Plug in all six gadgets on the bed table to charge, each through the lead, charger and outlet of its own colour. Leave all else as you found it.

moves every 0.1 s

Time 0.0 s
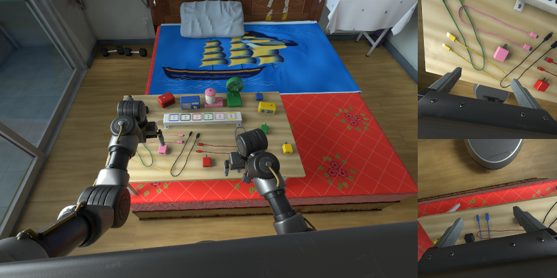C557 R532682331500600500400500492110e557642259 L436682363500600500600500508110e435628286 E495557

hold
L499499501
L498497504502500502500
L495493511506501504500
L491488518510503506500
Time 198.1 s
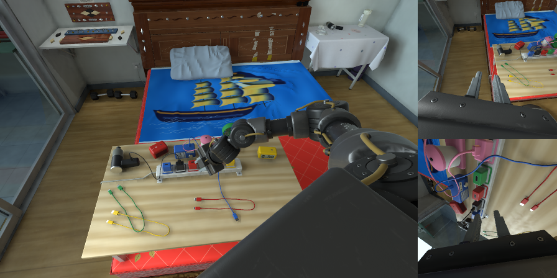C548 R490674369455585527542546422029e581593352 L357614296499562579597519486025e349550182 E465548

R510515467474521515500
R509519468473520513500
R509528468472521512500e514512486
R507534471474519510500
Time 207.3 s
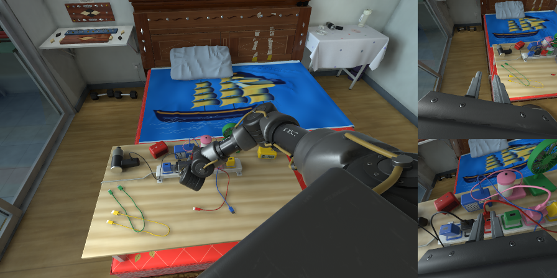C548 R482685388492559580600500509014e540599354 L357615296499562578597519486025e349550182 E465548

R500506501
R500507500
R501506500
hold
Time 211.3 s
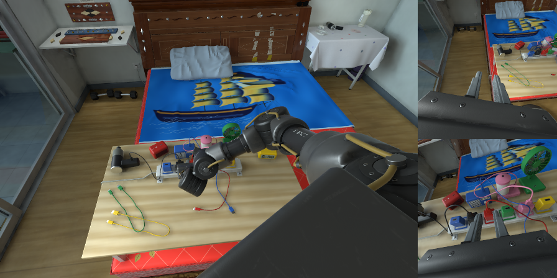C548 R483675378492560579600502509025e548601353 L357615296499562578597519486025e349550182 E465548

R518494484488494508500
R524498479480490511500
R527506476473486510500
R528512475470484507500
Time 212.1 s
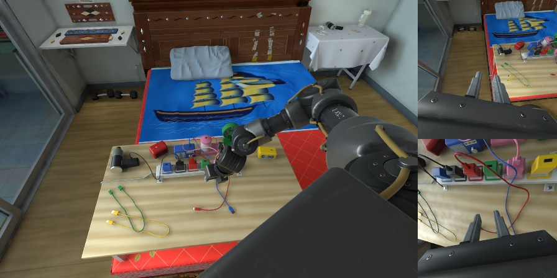C548 R503684360470594518591522536028e575582358 L357615296499562579597519486025e349550182 E465548

R529521478476484479500e470492510
R529520479476485476500e457497510
R529520478476488474500
R527519478476491474500
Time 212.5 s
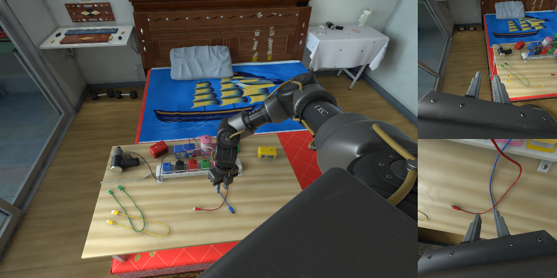C548 R513690352496599487588510547028e562581362 L357614296499562578597519486025e349550182 E465548

R524517478479494477500
R518514480482497482500
R513511483487498488500
R508508487492499493500
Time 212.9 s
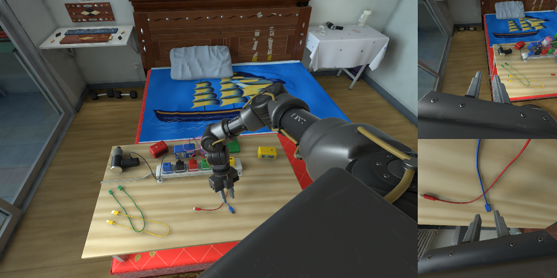C548 R521697344522590462586501551028e545588360 L357615296499562578597519486025e349550182 E465548

R504505493496500497500
hold
R500500500
hold
hold
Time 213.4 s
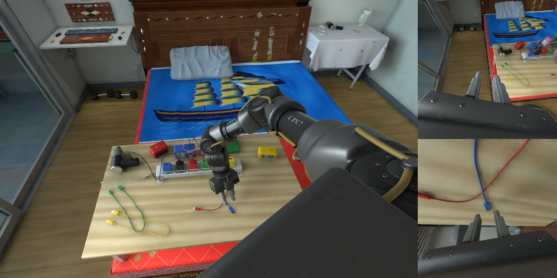C548 R521698342523589460586501551028e543589359 L357615296499562578597519486025e349550182 E465548

R501503499500500499500
R503508498
R504513495
R505516494
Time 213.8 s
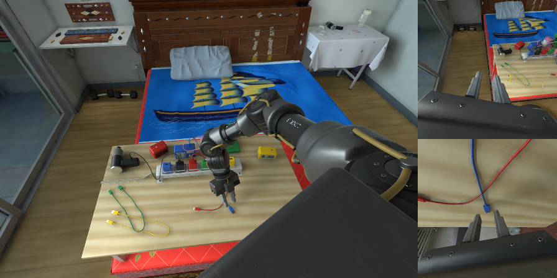C548 R522700342524588460586500551028e542591358 L357615296499562578597519486025e349550182 E465548

R504516494
R503514496
R502512497
R501510498
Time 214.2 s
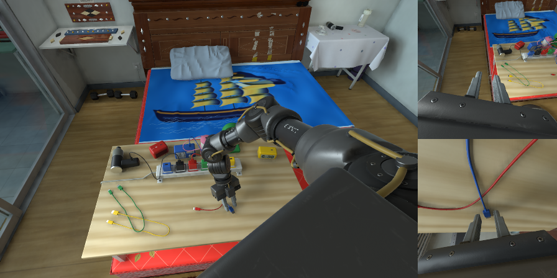C548 R523707340524588460586500551028e541595356 L357614296499562578597519486025e349550182 E465548

R501507499
R501504499
hold
hold
R500500500500500500479
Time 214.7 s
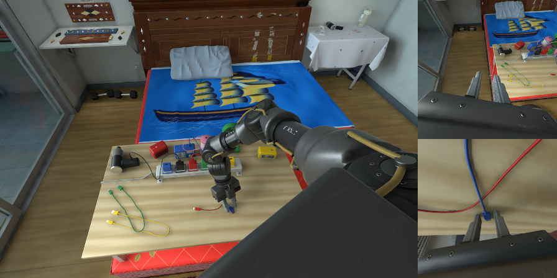C548 R523708339524588460586500551028e541597355 L357614296499562578597519486025e349550182 E465548

hold
hold
hold
hold
hold
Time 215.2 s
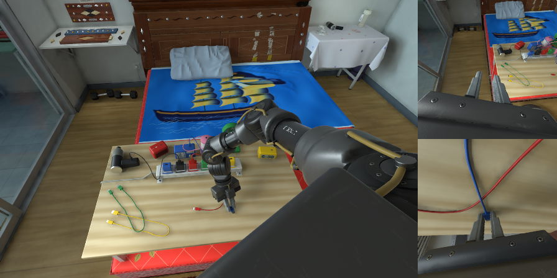C548 R524708339524588460586500551015e541597355 L357614296499562578597519486025e349550182 E465548

R498494500501500500500
R496487500502500501500
R492475501503500504500
R488467501505501507500
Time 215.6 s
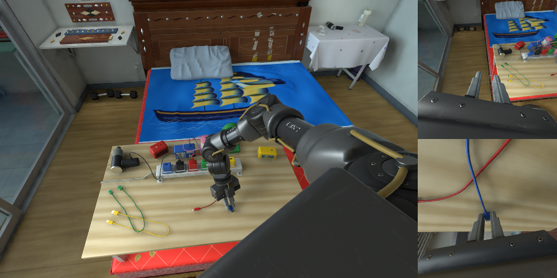C548 R522703339523590462586500551014e544593357 L357615296499562578597519486025e349550182 E465548

R478459505510501513500
R471456509515502519500e542465513
R466459513518505525500e548471507
R464466514519507528500e549481500
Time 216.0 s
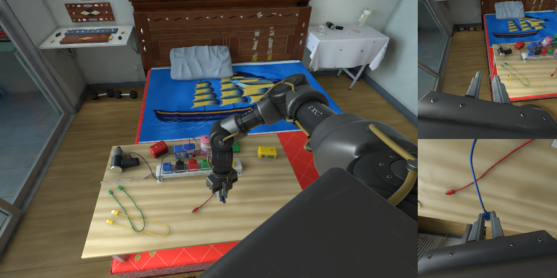C548 R512687343500598479586511550014e559581362 L357614296499562579597519486025e349550182 E465548

R463472516519509529500
R462476517519511528500
R462479519518513528500
R460480521519515527500
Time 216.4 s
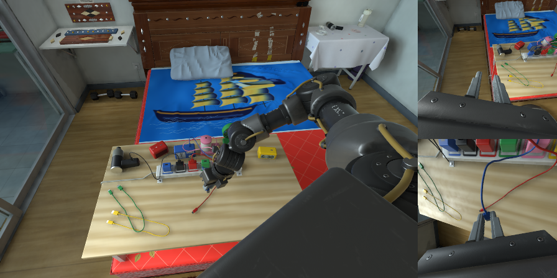C548 R496677349462592507585531543014e575580359 L357615296499562578597519486025e349550182 E465548

R458482524519518525500
R456485525520520522500
R454490528522523515500e473544488
R454495530523525506500e446546490
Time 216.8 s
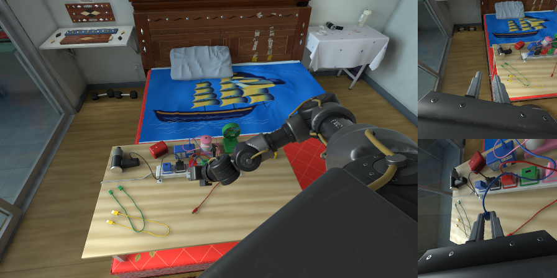C548 R479670360445572543584545531014e575593354 L357615296499562578597519486025e348550182 E465548

R453501529524524496500
R456507525524521487500
R457513521524517480500
R458517517522514477500
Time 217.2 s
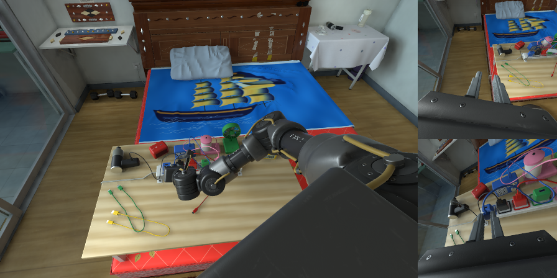C548 R463672370471558576595526517014e543605350 L357615296499562578597519486025e349550182 E465548

R464521510518510479500
R472523504512506484500
R483520500506502490500
R490516498503500495500
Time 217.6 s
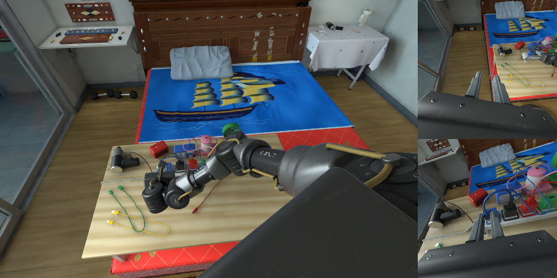C548 R452679374490548587600503509014e520613338 L357615296499562578597519486025e349550182 E465548

R496509498
hold
hold
hold
